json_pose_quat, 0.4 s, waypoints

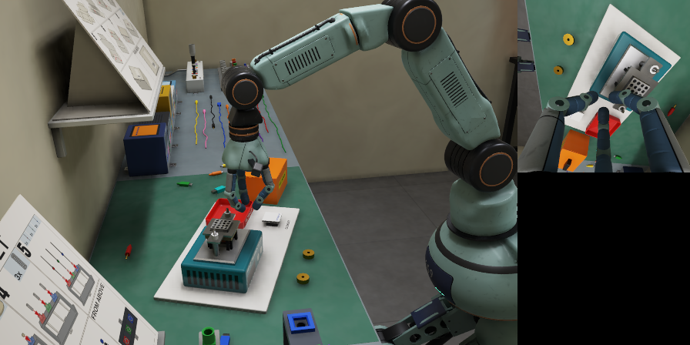R 500 47 964, 1 0 -100, 94 -34 0, 19, tips 0 -18 147, 15 9 146, -15 9 146. Base. Camera 558 987 1469, -8 -90 -42, -99 11 -4
{"arm": {"position": [0.500, 0.047, 0.964], "rotation": [0.000, 0.818, 0.575, 0.003], "gripper": 0.019, "thumb": [0.000, -0.018, 0.147], "index": [0.015, 0.009, 0.146], "middle": [-0.015, 0.009, 0.146]}, "base": [0.000, 0.000, 0.000]}

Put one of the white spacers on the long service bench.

{"arm": {"position": [0.540, 0.019, 0.970], "rotation": [0.003, 0.818, 0.575, 0.003], "gripper": 0.023, "thumb": [0.000, -0.020, 0.146], "index": [0.017, 0.009, 0.147], "middle": [-0.017, 0.009, 0.147]}}
